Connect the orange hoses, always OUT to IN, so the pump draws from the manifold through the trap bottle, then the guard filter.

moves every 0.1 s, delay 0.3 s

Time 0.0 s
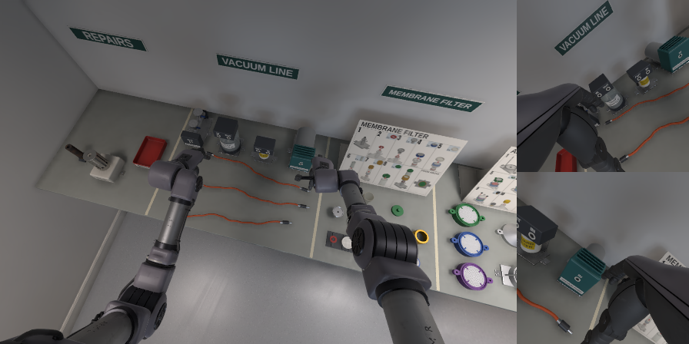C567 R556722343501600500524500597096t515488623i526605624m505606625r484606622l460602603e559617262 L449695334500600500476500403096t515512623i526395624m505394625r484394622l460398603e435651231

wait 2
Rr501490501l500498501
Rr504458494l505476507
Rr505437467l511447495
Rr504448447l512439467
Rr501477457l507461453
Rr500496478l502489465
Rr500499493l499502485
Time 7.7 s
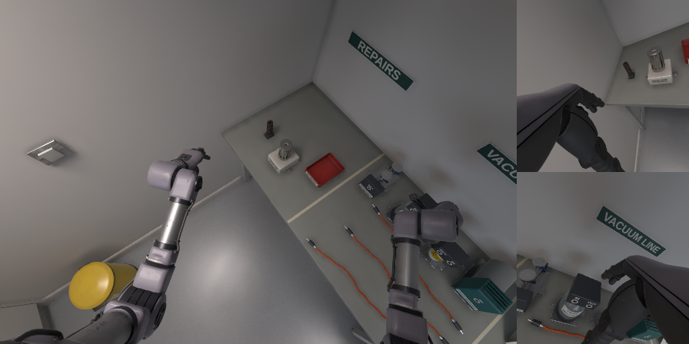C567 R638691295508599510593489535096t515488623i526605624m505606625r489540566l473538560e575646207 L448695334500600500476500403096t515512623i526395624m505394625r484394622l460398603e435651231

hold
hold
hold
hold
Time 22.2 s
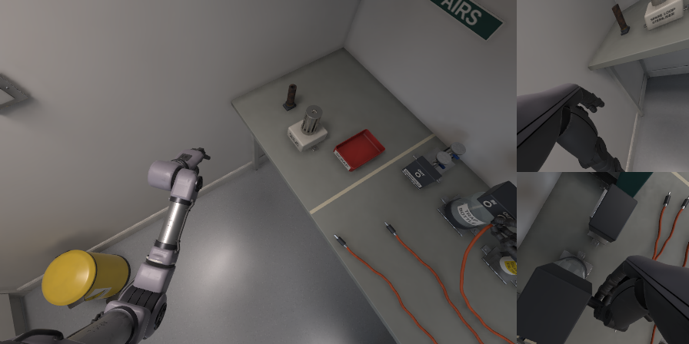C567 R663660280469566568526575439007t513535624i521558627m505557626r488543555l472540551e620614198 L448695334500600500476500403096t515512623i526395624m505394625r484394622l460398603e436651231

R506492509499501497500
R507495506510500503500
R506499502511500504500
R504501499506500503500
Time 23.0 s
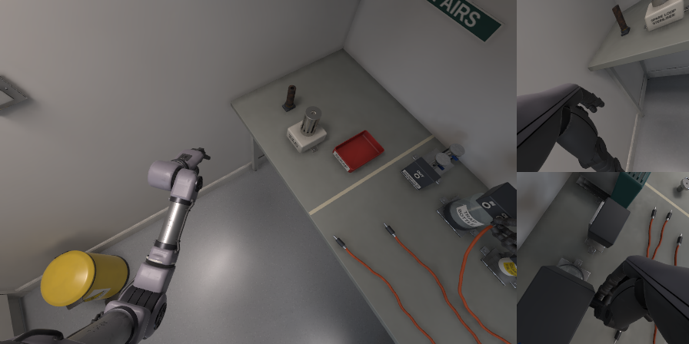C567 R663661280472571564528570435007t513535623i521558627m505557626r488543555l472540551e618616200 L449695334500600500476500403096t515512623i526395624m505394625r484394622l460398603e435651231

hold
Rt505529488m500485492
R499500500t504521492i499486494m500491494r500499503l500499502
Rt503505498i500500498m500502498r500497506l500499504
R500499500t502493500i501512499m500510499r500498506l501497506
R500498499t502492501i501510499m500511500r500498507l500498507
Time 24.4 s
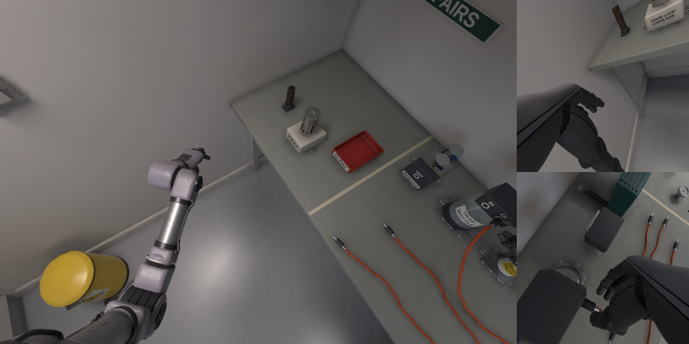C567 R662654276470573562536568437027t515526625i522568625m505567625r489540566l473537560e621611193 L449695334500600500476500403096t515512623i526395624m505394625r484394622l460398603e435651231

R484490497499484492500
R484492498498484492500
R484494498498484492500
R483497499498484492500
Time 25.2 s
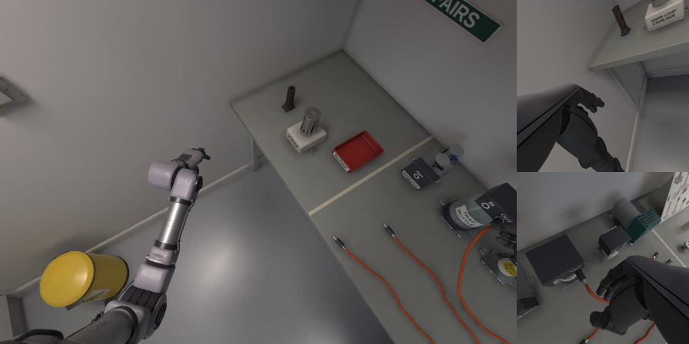C567 R647647273465584541576551460026t515526625i522567625m505567625r489540566l473537560e624606183 L449695334500600500476500403096t515512623i526395624m505394625r484394622l460398603e435651231

R483509499498484492500
R484512500498484492500
R484515499498485492500
R483517499498485492500
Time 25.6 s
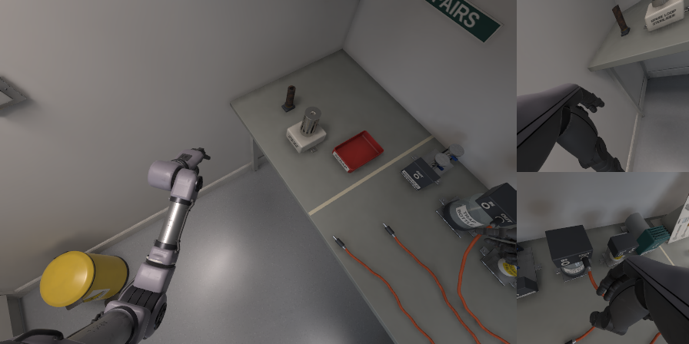C567 R640650272468589531590539479026t515526625i522567625m505567625r489540566l473537560e620612181 L449695334500600500476500403096t515512623i526395624m505394625r484394622l460398603e435651231

R484518500499484492500
R485520500499484491500
R486522500498485491500
R485525500498485492500
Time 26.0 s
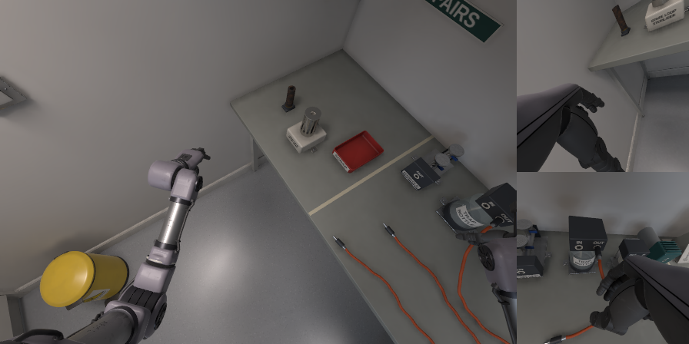C567 R634658271473594522596528501026t515526625i522567625m505567625r489540566l473537560e610624180 L449695334500600500476500403096t515512623i526395624m505394625r484394622l460398603e435651231

R485527500499484492500
R486528499499484491500
R487530499498485491500
R488531500498485492500
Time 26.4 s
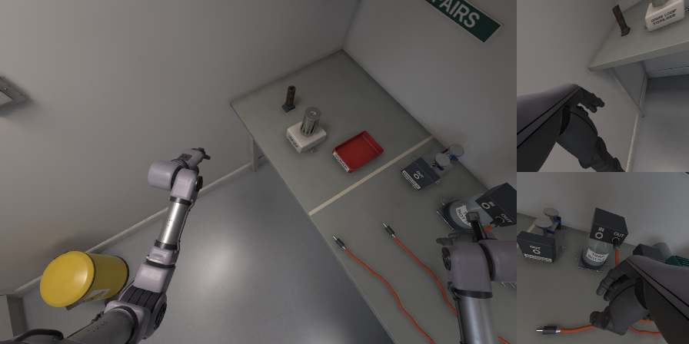C567 R628668271481597514596515523026t515526625i522567625m505567625r489540566l473537560e596636179 L449695334500600500476500403096t515512623i526395624m505394625r484394622l460398603e435651231

R489531500499485492500
R491526499499488493500
R493520499499491495500
R497513500500494497500
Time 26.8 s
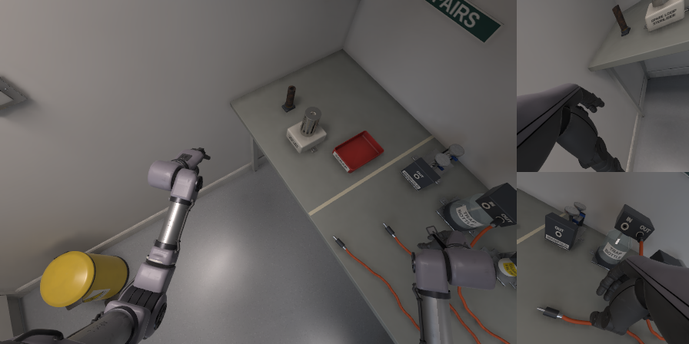C567 R623682271491599508589504545026t515526625i522567625m505567625r489540566l473537560e582644177 L449695334500600500476500403096t515512623i526395624m505394625r484394622l460398603e435651231

R499509500500497498500
R499504499500498499500
R499502500
hold
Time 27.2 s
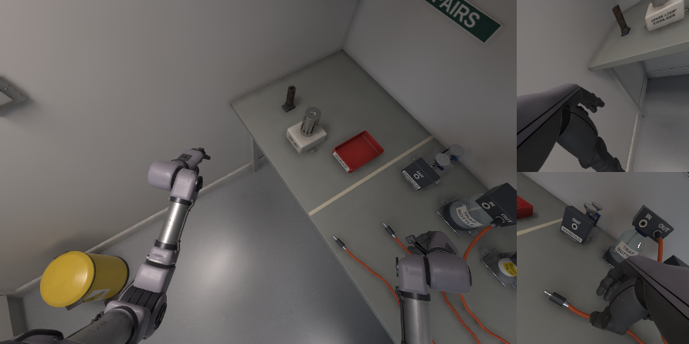C567 R621688270496600506585500553026t515526625i522567625m505567625r489540566l473537560e576645176 L449695334500600500476500403096t515512623i526395624m505394625r484394622l460398603e435651231

hold
hold
R496502506
R492505512
R488509518
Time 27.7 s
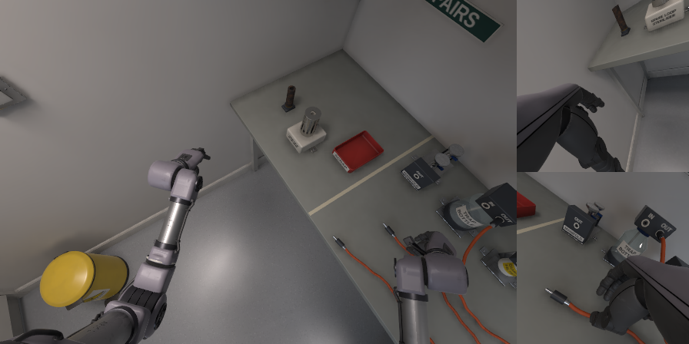C567 R621689270497600506584500554026t515526625i522567625m505567625r489540566l473537560e576646176 L449695334500600500476500403096t515512623i526395624m505394625r484394622l460398603e435651231

R487513520500501500500
R487518519
R489521515
R494519508
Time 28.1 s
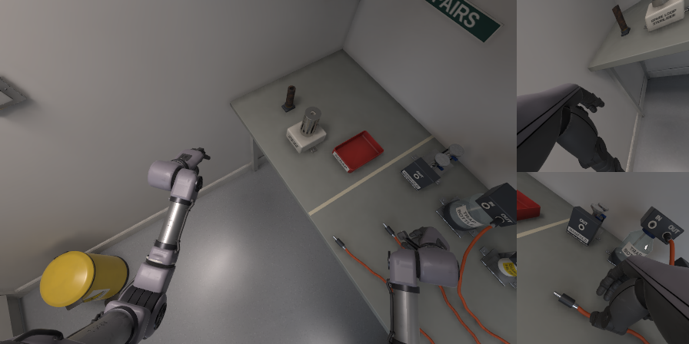C567 R617692276496600506584500554026t515526625i522567625m505567625r489540566l473537560e568649184 L449695334500600500476500403096t515512623i526395624m505394625r484394622l460398603e435651231

R498515504
R499510501
R499506500
R500503500
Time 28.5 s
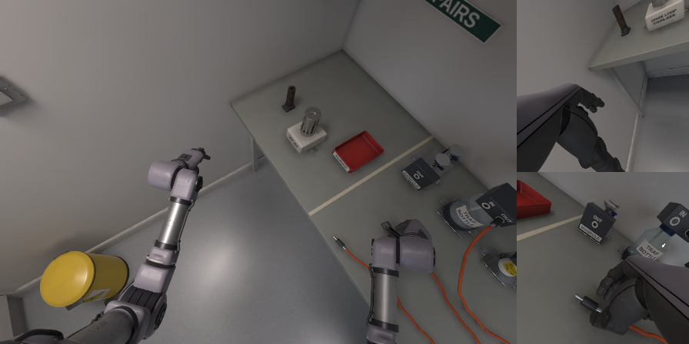C567 R613700281496600506584500554026t515526625i522567625m505567625r489540566l473537560e563651190 L449695334500600500476500403096t515512623i526395624m505394625r484394622l460398603e435651231

R501502500
Rm500501500
hold
Rt500501499
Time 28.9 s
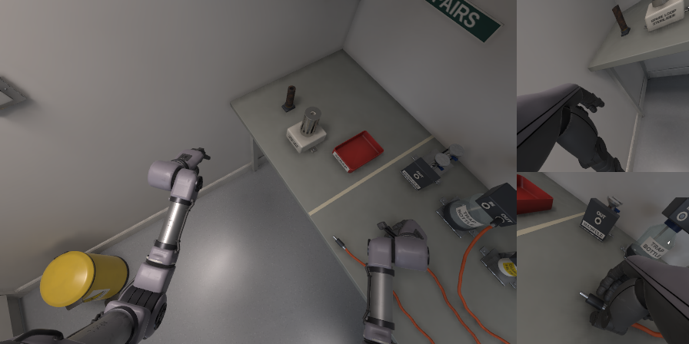C567 R613702282497600506584500554026t515526625i522567625m505566625r489540566l473537560e562651190 L449695334500600500476500403096t515512623i526395624m505394625r484394622l460398603e435651231

hold
Rt500503499i500499500m500500501
Rt500504500i500496500m500496501
hold
Ri500496500m500495500
Rt500503500i500495500m500495500
Rt500503500m500495500
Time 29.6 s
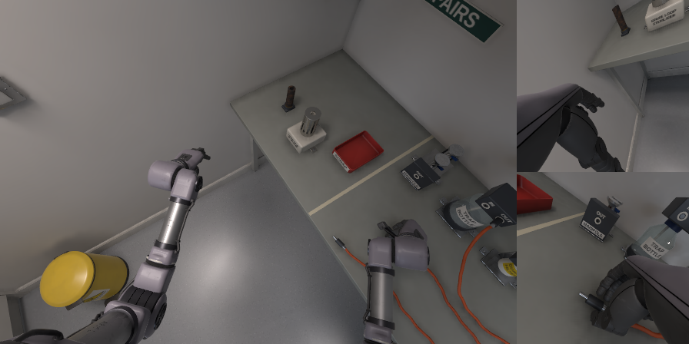C567 R613702282497600506584499554021t515529624i522565625m505565625r489540566l473537560e562651190 L449695334500600500476500403096t515512623i526395624m505394625r484394622l460398603e435651231

Rt500503500i500495500m500496500
Rt500499500i500495500m500495500
Ri500500499m500496500
Rt500501500i500498499m500501500
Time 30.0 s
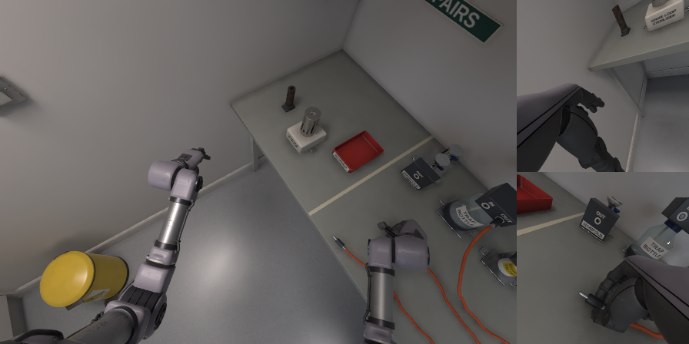C567 R613702282497600506584499554013t515531624i522561625m505559625r489540566l473537560e562651190 L449695334500600500476500403096t515512623i526395624m505394625r484394622l460398603e435651231

Rt501514496i500495498m500498498r500500499l500500499
Rt502525491i499488496m500493496r500500497l500500497
Rt503530487i499485494m500488494
R500499500t503528488r500500497
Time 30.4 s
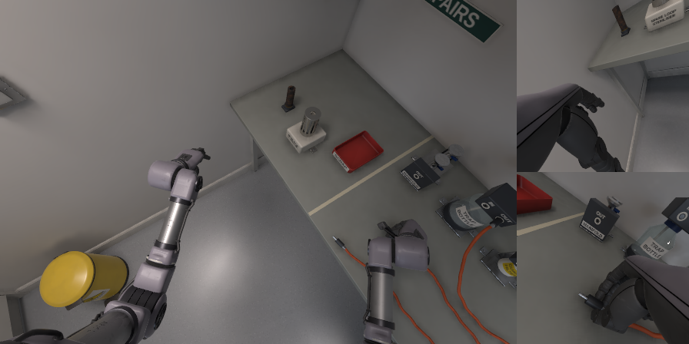C567 R613702282497600506584499554013t515530624i521559625m505556625r489540566l473537560e562651190 L449695334500600500476500403096t515512623i526395624m505394625r484394622l460398603e435651231

R499496500r500500497l500500498
R500489500i499484494l500500498
R500483499500501501500m500487494r500500497l500500498
R500478494500506502500r500501497l500500498
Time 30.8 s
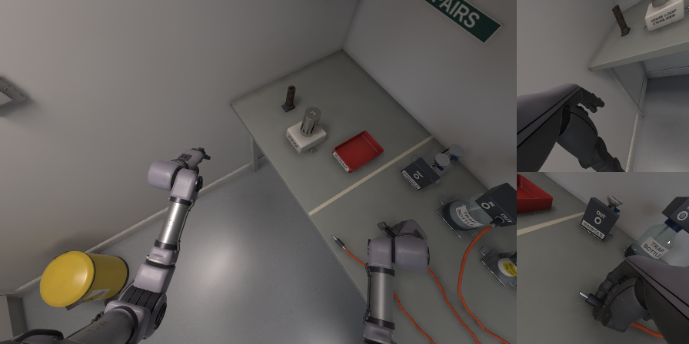C567 R613702282496600506584500554009t515534623i521559625m505557624r489540563l473537557e562651190 L449695334500600500476500403096t515512623i526395624m505394625r484394622l460398603e435651231

R500474487500512502500
R501472482500516502500t504528489i499483494r500501497l500501498
R503472479500517503500
R505474478501518504500
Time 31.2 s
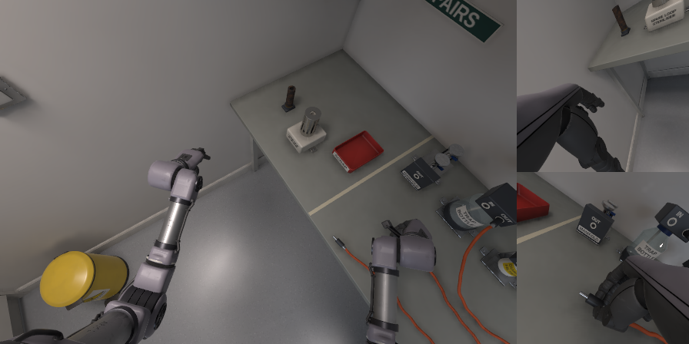C567 R613694280495600507588501548008t515534623i521559625m505557625r488541559l473537554e563651188 L449695334500600500476500403096t515512623i526395624m505394625r484394622l460398603e435651231

R507476478501518503500t504529488i499482493m500485493r500501499l500501499
R510478477500518503500
R512481477500518504500
R514483477500518504500i498482493l500501499
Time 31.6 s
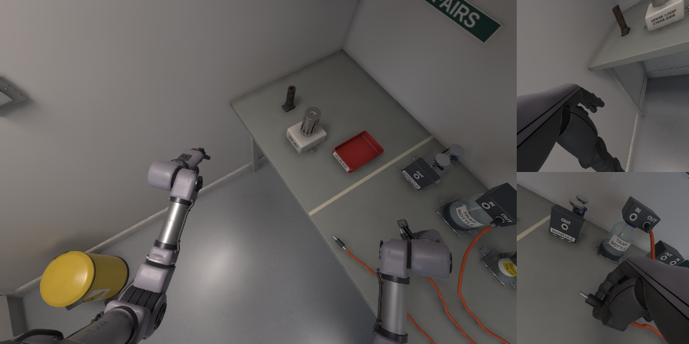C567 R614682271493599510597505524008t515535624i521559626m505557625r488542556l473538552e567649183 L449695334500600500476500403096t515512623i526395624m505394625r484394622l460398603e435651231

R516486477500518503500
R518488478500518503500
R519491479500518503500
R521493480500518503500
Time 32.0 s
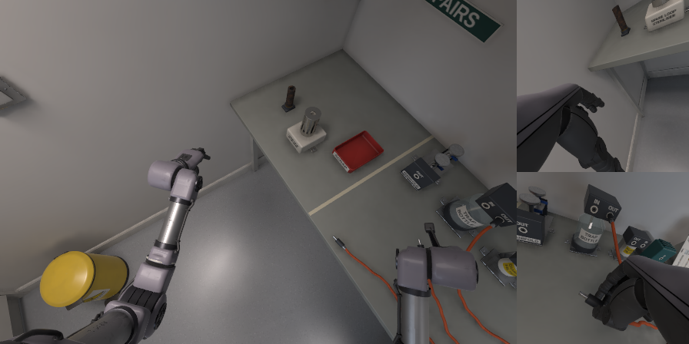C567 R620674261491599513599510497008t515534624i521558626m505556625r488543556l472540551e579645178 L449695334500600500476500403096t515512623i526395624m505394625r484394622l460398603e435651231

R523495480500518504500
R524496482501518504500
R526498483500518503500
R527501485500518503500
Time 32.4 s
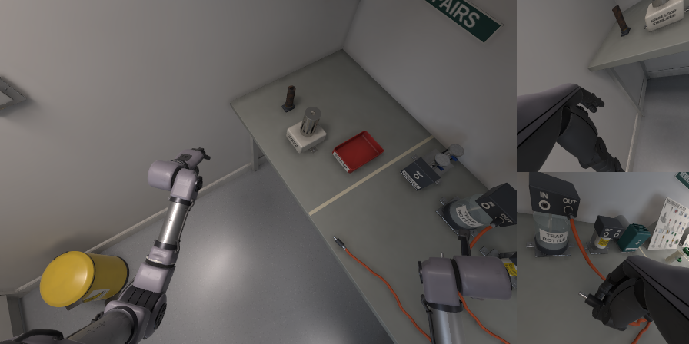C567 R628671252490598516594515470008t515534624i521558626m505556625r488543556l472540551e597633170 L449695334500600500476500403096t515512623i526395624m505394625r484394622l460398603e435651231

R529502487501518503500
R530503489501518503500
R531505491501518504500
R532507495501518504500
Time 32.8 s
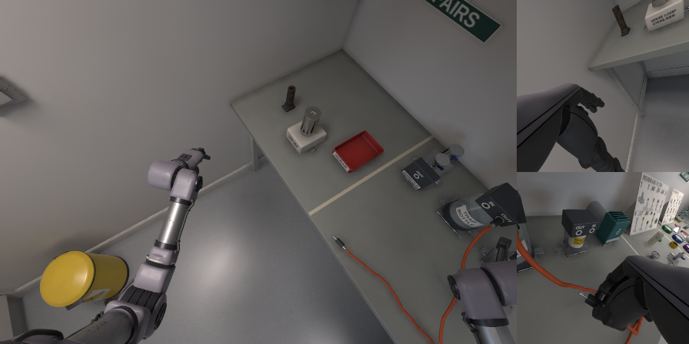C567 R640670245490597520582519446008t515534624i521558626m505556625r488543556l472540551e614615167 L449695334500600500476500403096t515512623i526395624m505394625r484394622l460398603e435651231

R531508497500517503500
R525508499500514502500
R519507500500510501500
R513505500500507501500
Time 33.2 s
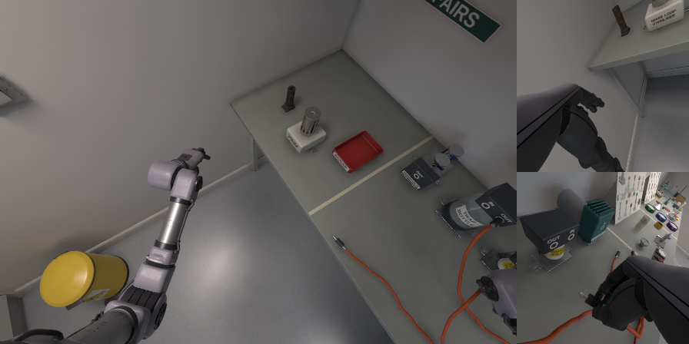C567 R654673242491597524563524426008t515534624i521558626m505556625r488543556l472540551e618611171 L449695334500600500476500403096t515512623i526395624m505394625r484394622l460398603e435651231

R508503500500504500500
R504501501500502500500
R502501500
hold
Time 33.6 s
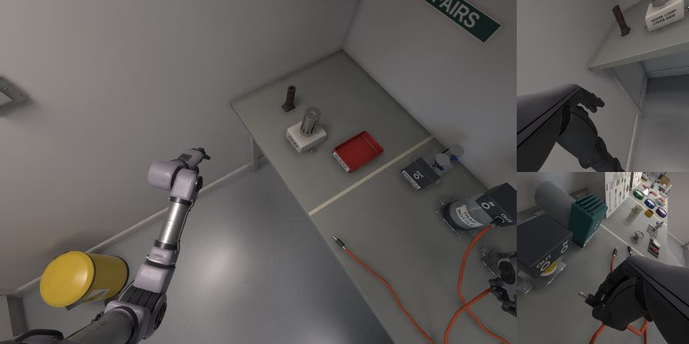C567 R661676242492596526551526418008t515534624i521558626m505556625r488543556l472540551e617615176 L449695334500600500476500403096t515512623i526395624m505394625r484394622l460398603e435651231

hold
hold
R516499509501501499500
R530498517501501498500
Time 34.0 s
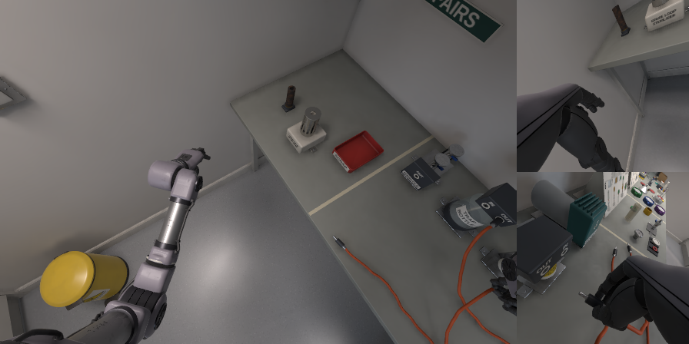C567 R662676242492596526550526417008t515534624i521558626m505556625r488543556l472540551e616615176 L449695334500600500476500403096t515512623i526395624m505394625r484394622l460398603e435651231

R527498518
R517500512
R512501506
R509500505
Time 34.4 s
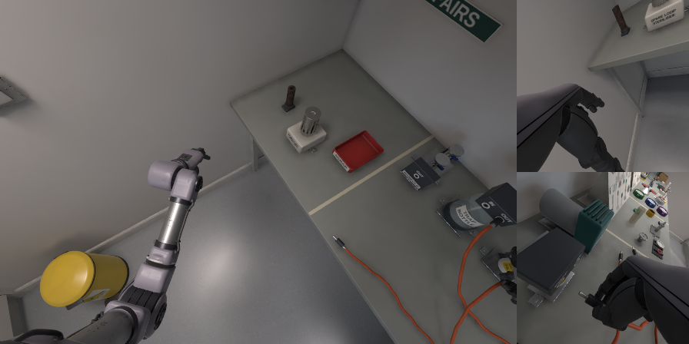C567 R671675247493596527549526417008t515534624i521558626m505556625r488543556l472540551e614621187 L449695334500600500476500403096t515512623i526395624m505394625r484394622l460398603e435651231

R507500505
R506500503
R505500503
R504500502
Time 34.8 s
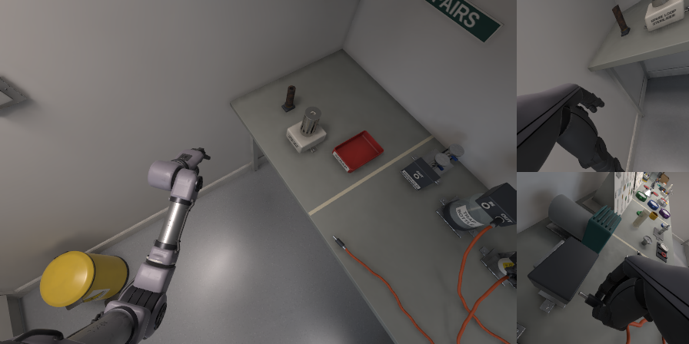C567 R675675250494596526550526417008t515534624i521558626m505556625r488543556l472540551e613622194 L449695334500600500476500403096t515512623i526395624m505394625r484394622l460398603e435651231

R502499502
hold
hold
hold
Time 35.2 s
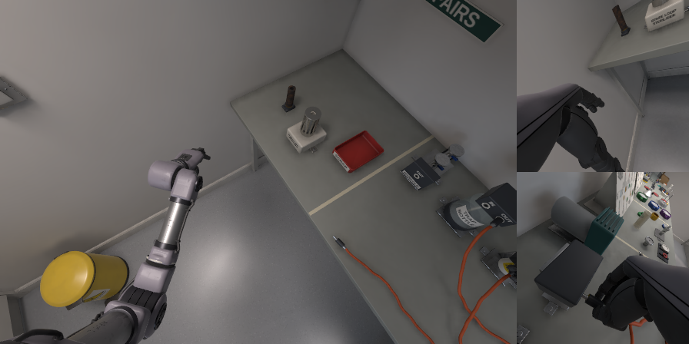C567 R677676250494596526550526417008t515534624i521558626m505556625r488543556l472540551e613622196 L448695334500600500476500403096t515512623i526395624m505394625r484394622l460398603e435651231

R504498504501500499500
R507497507502500499500
R508496508507500502500
R508496507513499506500
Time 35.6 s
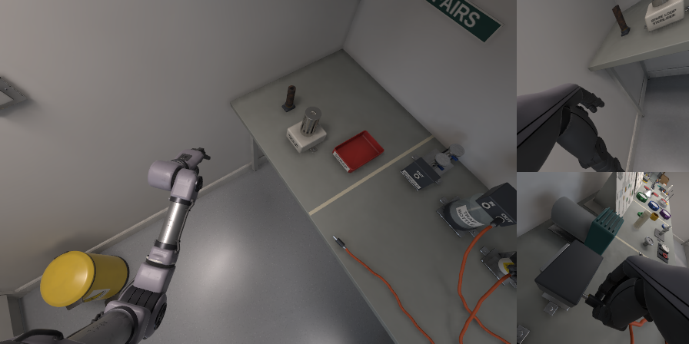C567 R677675251494596527550526417008t514534624i521558626m505556625r488543556l472540551e613622197 L448695334500600500476500403096t515512623i526395624m505394625r484394622l460398603e435651231

R510496507516499507500
R510495509514499506500
R508493511504499499500
R505492513493500492500
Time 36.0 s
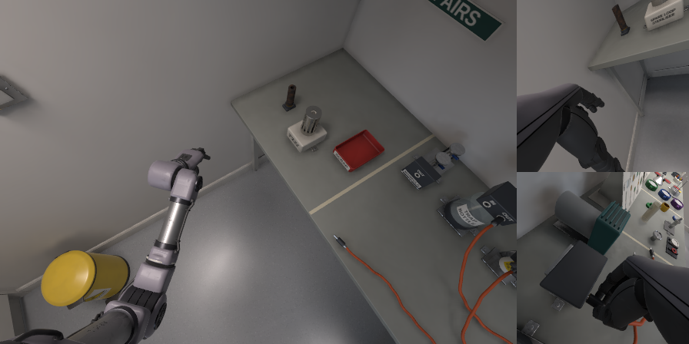C567 R679675252487591540547541422008t514535624i521559626m505556625r488543556l472540551e617617192 L448695334500600500476500403096t515512623i526395624m505394625r484394622l460398603e435651231

R504492513487500489500
R505493513486500489500
R504493513486500489500t504528488i498479492m500483492
R504492514488500489500
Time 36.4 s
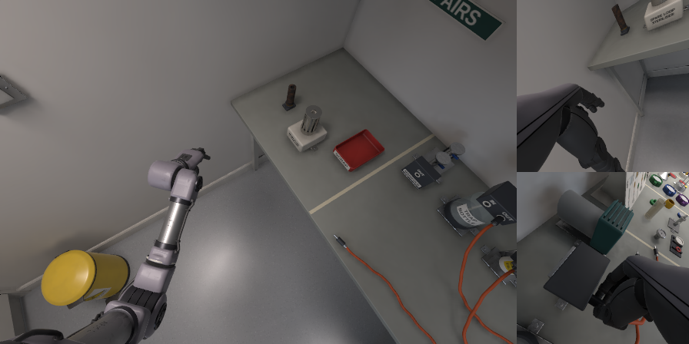C567 R679675253491594533549533419008t514536624i522560627m505558626r488543556l472540551e615620198 L448695334500600500476500403096t515512623i526395624m505394625r484394622l460398603e435651231

R505493511499499496500
R507494507510499503500
R507497502510499504500t505527488i498476491m500480490
R505499499506500503500
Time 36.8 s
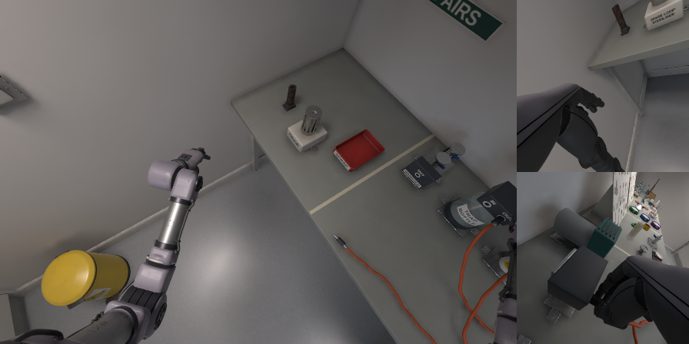C567 R679675254500598518551515415008t514538623i522562627m505559627r488543556l472540551e610625207 L448695334500600500476500403096t515512623i526395624m505394625r484394622l460398603e436651231

R502500499503500502500
R500501498501500501500
hold
hold
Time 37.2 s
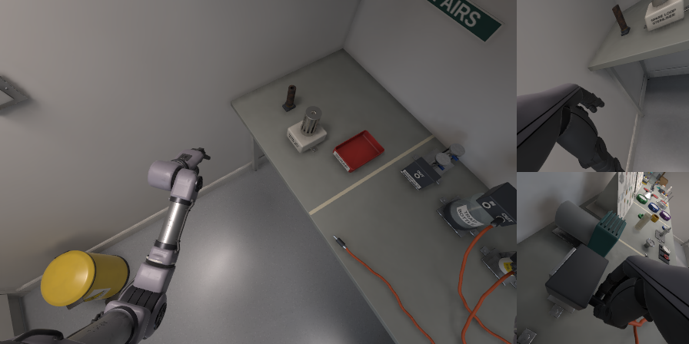C567 R679675252495596527549526417008t514536624i522560627m505557627r488543556l472540551e613622200 L448695334500600500476500403096t515512623i526395624m505394625r484394622l460398603e435651231

hold
R500500500t504527488i498481492m500485491r500500501
R500499501t502514494i499492496m500495495r500499504l500499503
Rt501497499i500504498m500506498r500500507l500499506
Rt501491500i501508499m500510499r500498508l501498508
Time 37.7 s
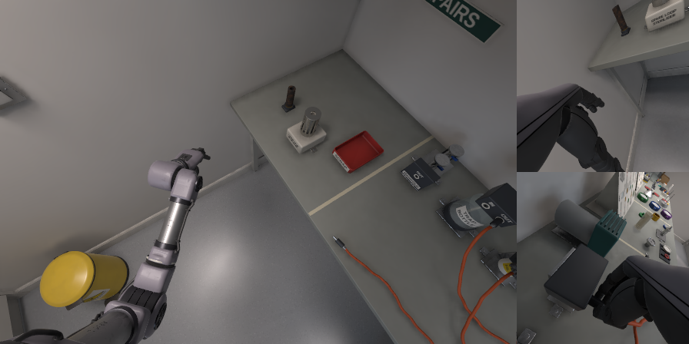C567 R679675252494596527549526417008t514535624i521559627m505557627r488543556l472540551e613622199 L449695334500600500476500403096t515512623i526395624m505394625r484394622l460398603e435651231

R500497500t501490501i501508499m500510500r500498506
R501495499
R501490497t500498500i500502500m500502500
R500484495500499499500r500500501
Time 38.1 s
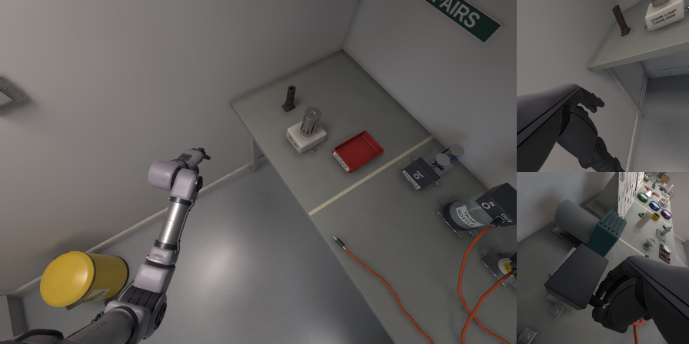C567 R679675252494596527549526417023t515528624i522566625m505566625r489540565l473538559e613622200 L449695334500600500476500403096t515512623i526395624m505394625r484394622l460398603e435651231

R493480493500496495500i500499500
R484478490500492492500
R471484491499488492500
R460491492498485494500
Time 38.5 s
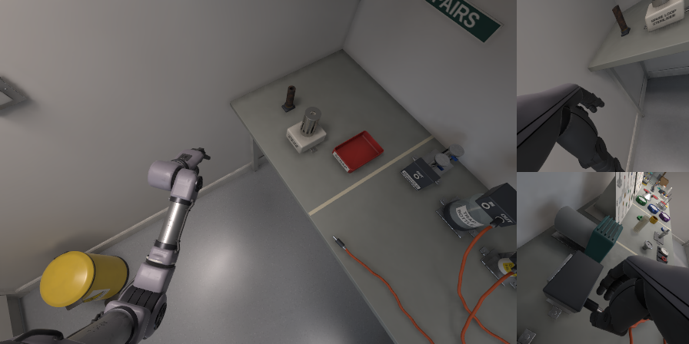C567 R678668250497596527552524418027t515526624i522568625m505568625r489540566l473538559e615619192 L449695334500600500476500403096t515512623i526395624m505394625r484394622l460398603e435651231

R453500492497483497500
R451506491496482499500
R453509490496482500500
R453511489496482501500
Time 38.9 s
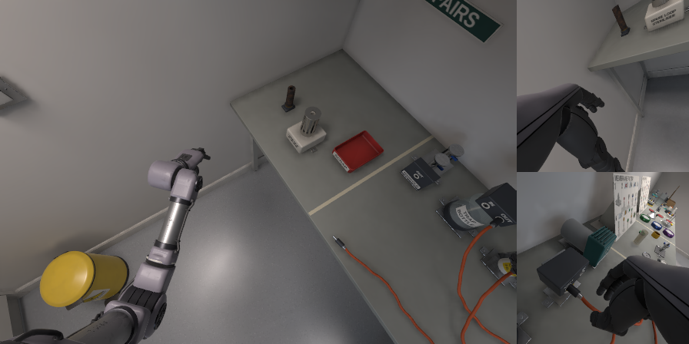C567 R663664246502597524570516431026t515526624i522567625m505568625r489540566l473538559e619610173 L449695334500600500476500403096t515512623i526395624m505394625r484394622l460398603e435651231

R454513487497482502500
R456514486498482503500
R459513485498481503500
R462512485499482502500
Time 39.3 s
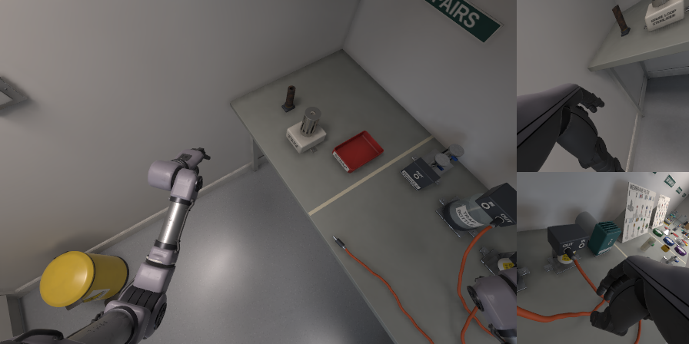C567 R642668241496598518586512451026t515526624i522567625m505568625r489540566l473538559e617607163 L449695334500600500476500403096t515512623i526395624m505394625r484394622l460398603e435651231

R466512486500482501500
R469512486500482501500
R473512486501482500500
R477512487501483498500
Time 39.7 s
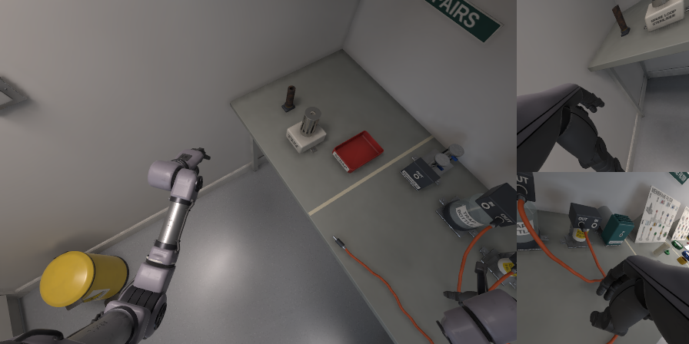C567 R625674234490598514596513476026t515526624i522567625m505568625r489540566l473538559e611608152 L449695334500600500476500403096t515512623i526395624m505394625r484394622l460398603e435651231

R480513488501483496500
R483514489500483495500
R485517489499483493500
R486519491499484493500
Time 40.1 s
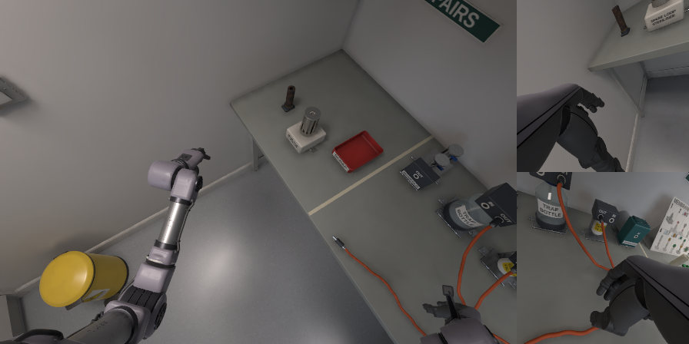C567 R615679228489599512599511503026t515526624i522567625m505568625r489540566l473538559e597614141 L449695334500600500476500403096t515512623i526395624m505394625r484394622l460398603e435651231

R485518495498487495500
R488515497498490496500
R494509500
R498503500500499499500
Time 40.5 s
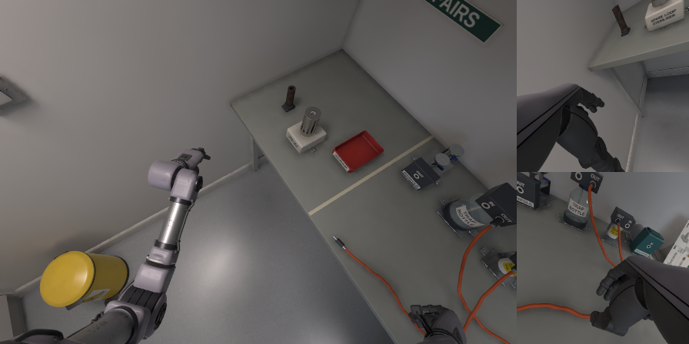C567 R609686224496600507596502526026t515526624i522567625m505568625r489540566l473538559e577622134 L448695334500600500476500403096t515512623i526395624m505394625r484394622l460398603e435651231

hold
hold
B500500501
B499501509
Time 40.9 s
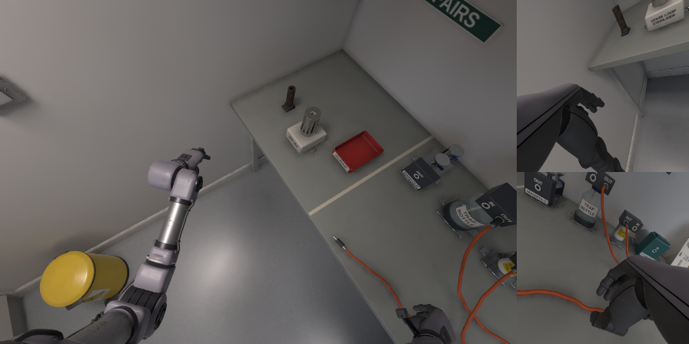C567 R607689224498600506595500531026t515526624i522567625m505568625r489540566l473538559e570624134 L449695334500600500476500403096t515512623i526395624m505394625r484394622l460398603e435651231

B498503523
B496506540
B495508553
R499500500 B494509563
B493509568
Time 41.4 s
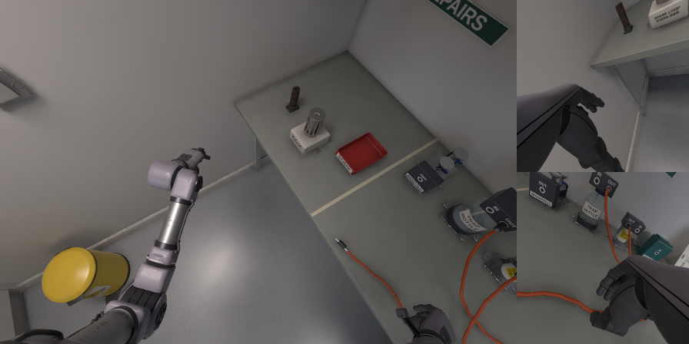C567 R607689224498600506595500531026t515526624i522567625m505568625r489540566l473538559e571624135 L449695334500600500476500403096t515512623i526395624m505394625r484394622l460398603e434651230

B493509568
B494509563
B495508552
B496506540
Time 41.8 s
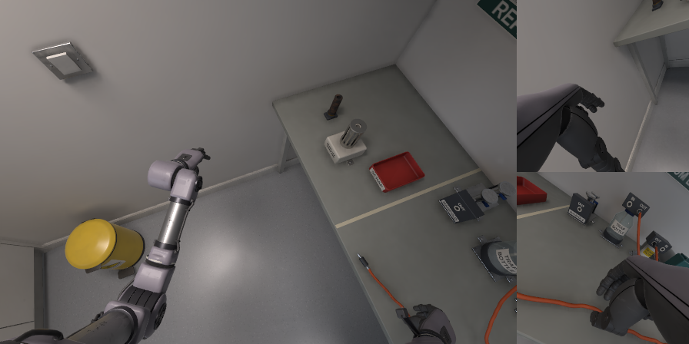C567 R607689224498600506595500531026t515526624i522567625m505568625r489540566l473538559e572624136 L449695334500600500476500403096t515512623i526395624m505394625r484394622l460398603e433651229

B498503525
hold
hold
hold
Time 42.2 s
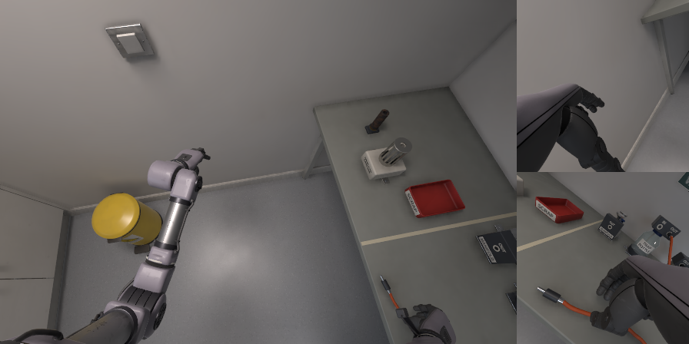C567 R607689224498600506595500531026t515526624i522567625m505568625r489540566l473538559e571624134 L448695334500600500476500403096t515512623i526395624m505394625r484394622l460398603e435651230

hold
hold
hold
R498502507
